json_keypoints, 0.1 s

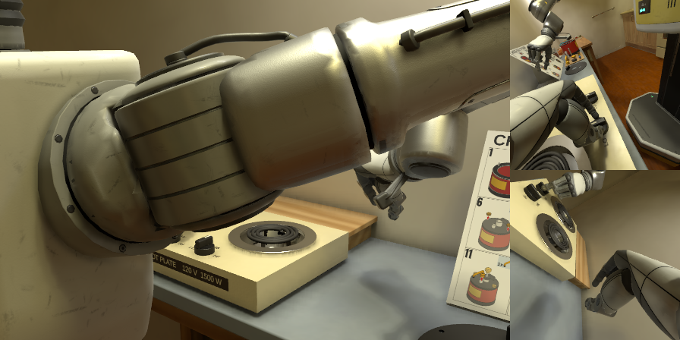R 606 -128 150, 56 11 -82, 30 90 33, 14, tips 15 29 134, 16 72 135, 6 47 80, -11 44 71. L 433 211 91, -25 -6 -97, -4 100 -5, 8, tips 16 -33 133, 17 -66 135, 7 -49 69, -11 -46 61. Base. Camera -159 -488 412, 75 62 -23, 64 -77 -2
{"right": {"points": [538.6, -141.8, 248.2, 600.9, -143.5, 144.3, 611.0, -113.1, 155.3], "thumb": [15.1, 29.3, 134.3], "index": [16.4, 72.1, 135.0], "middle": [6.3, 46.7, 79.7], "ring": [-10.8, 43.9, 70.8]}, "left": {"points": [463.6, 218.2, 207.3, 432.6, 225.4, 90.8, 433.6, 197.1, 92.2], "thumb": [15.8, -32.9, 132.9], "index": [16.7, -66.3, 135.0], "middle": [7.3, -48.8, 68.5], "ring": [-11.4, -46.1, 61.3]}, "base": [0.0, 0.0, 0.000]}

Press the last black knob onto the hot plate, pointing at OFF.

{"right": {"points": [538.6, -141.8, 248.0, 600.9, -143.3, 144.1, 611.0, -113.1, 155.2], "thumb": [14.7, 29.5, 134.3], "index": [16.8, 72.3, 134.9], "middle": [6.2, 46.9, 80.0], "ring": [-10.8, 43.7, 70.2]}, "left": {"points": [463.4, 218.2, 207.1, 432.2, 229.1, 90.4, 433.5, 193.5, 92.2], "thumb": [15.3, -28.1, 133.2], "index": [15.7, -72.3, 135.0], "middle": [7.3, -47.8, 73.5], "ring": [-10.4, -43.1, 68.3]}, "base": [0.1, -0.1, 0.000]}
